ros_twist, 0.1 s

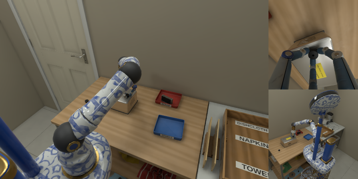R 589 50 120, 0 0 -100, -62 79 0, 26, tips 0 -21 146, 18 11 146, -19 10 146. Base. Camera -167 -409 828, 71 37 -60, 43 -90 -5

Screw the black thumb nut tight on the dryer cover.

twist: {linear: {x: 0.000, y: 0.000, z: 0.000}, angular: {x: 0.00, y: 0.00, z: 0.00}}
gripper: {position: 0.010}
thumb: {thumb_x: 0.000, thumb_y: -0.020, thumb_z: 0.007}
index: {index_x: 0.023, index_y: 0.015, index_z: 0.015}
middle: {middle_x: -0.018, middle_y: 0.015, middle_z: 0.006}
cmd_vel: {linear: {x: 0.000, y: 0.000}, angular: {z: 0.00}}
